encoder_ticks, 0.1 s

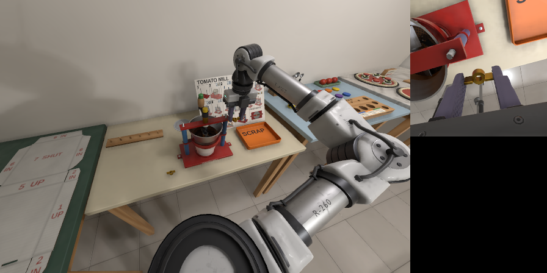R joints 64 103 -73 101 -74 104 -156, 708 -99 218, 1 0 -100, 30 -96 1, 37. Torso joints 534. Camera 251 4 567, 70 4 -71, 5 -100 0
2781,3217,1222,3200,1204,3227,268,37,534

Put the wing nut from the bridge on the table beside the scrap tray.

2842,3181,1181,3258,1172,3188,280,27,534
